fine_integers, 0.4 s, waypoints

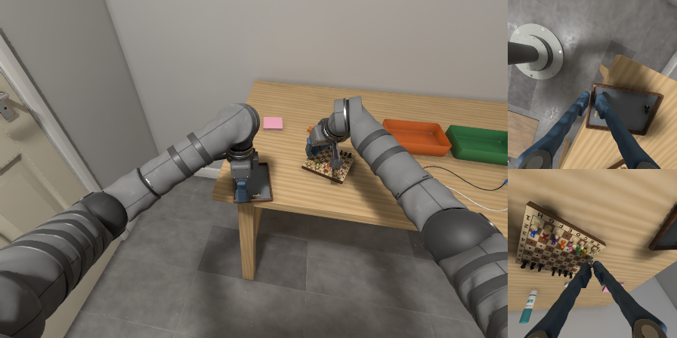R 770 -31 57, 43 24 -87, -44 90 3, 4. L 556 153 41, 0 0 -100, 96 27 0, 12. Camera 99 18 629, 68 15 -71, 21 -98 0
76975,-3101,5731,-5835,25735,1885,424,55639,15255,4075,18903,25061,26,1214

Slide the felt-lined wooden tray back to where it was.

76954,-3085,4705,-5839,25734,1887,473,55714,14844,2976,18901,25067,34,1214
